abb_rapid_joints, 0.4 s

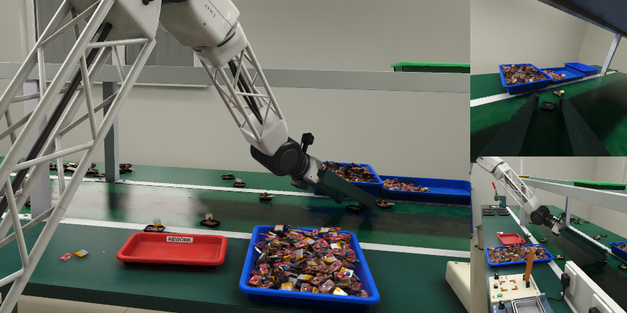R joints 26 31 104 -155 21 -19, 1080 -559 788, 73 -52 -44, -58 -82 0, 71. Torso joints 94. Camera -214 -412 1136, 97 16 -18, 16 -99 3
MoveAbsJ [25.7,30.7,104.5,-154.8,20.7,-19.5], vmax, fine, tool0;
g_MoveTo 71.3;
Set_torso [93.7];

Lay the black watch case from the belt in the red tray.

MoveAbsJ [25.8,31.6,103.9,-155.6,21.0,-18.7], vmax, fine, tool0;
